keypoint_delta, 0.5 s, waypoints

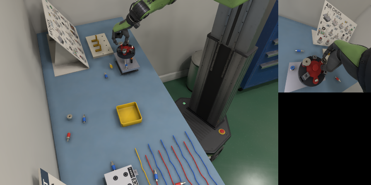R -94 779 1028, -1 100 -2, -98 0 21, 15, tips 11 26 124, 19 68 125, 6 45 69, -10 42 62. Base. Camera 927, 0 76 66, 100 -1 0

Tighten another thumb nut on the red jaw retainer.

R500500500485500504515500498t496517500i506483498m500500499r500500500 B500500500
